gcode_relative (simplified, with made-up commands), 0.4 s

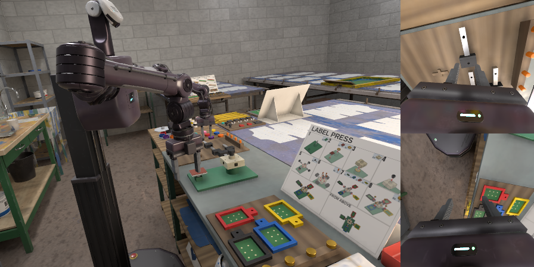R 353 -289 211, 0 0 -100, 82 57 0, 70. L 426 482 86, 0 0 -100, 100 7 0, 36. Base. Camera 429 -1051 575, -3 96 -29, 100 0 -9

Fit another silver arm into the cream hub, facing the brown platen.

T2 G91 G1 X-7.4 Y26.9 Z-13.5 A0.0 B-0.3 C13.5 S36.3
